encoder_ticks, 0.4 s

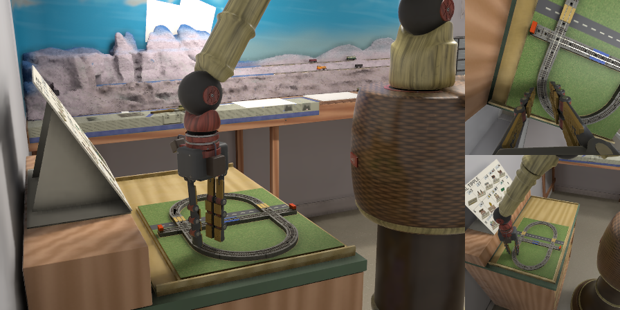R joints -31 43 33 68 0 35 -100, 599 342 63, 0 0 -100, -76 -65 0, 33. Torso joints 410. Base. Camera 595 1295 468, -5 -97 -25, -100 6 -3
1696,2541,2423,2821,2048,2451,913,33,410,0,0,2048

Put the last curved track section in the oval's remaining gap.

1696,2416,2423,2906,2047,2490,914,73,410,0,0,2048
